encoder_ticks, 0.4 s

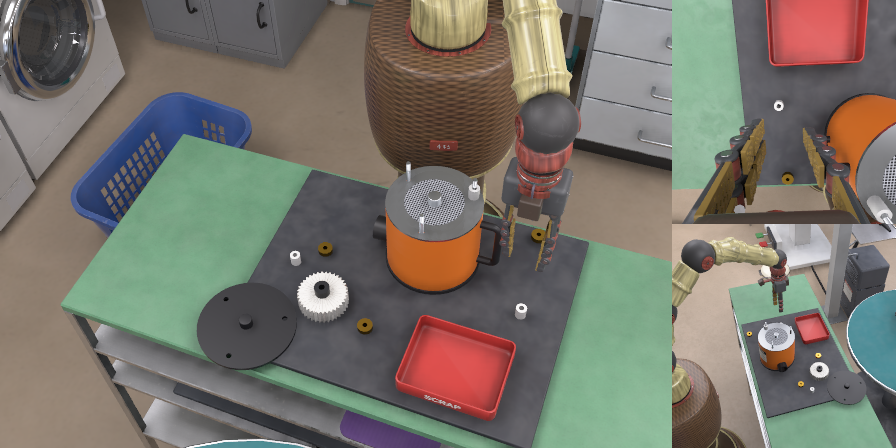R joints -12 20 26 79 0 54 29, 652 134 1049, 1 0 -100, -29 -96 -1, 44. Torso joints 266. Base. Camera 1472 -16 2124, -62 -12 -78, -10 99 -7
1911,2270,2346,2951,2050,2662,2375,44,266,0,0,2048

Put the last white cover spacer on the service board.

1941,2128,2336,3050,2050,2721,2345,44,266,0,0,2048
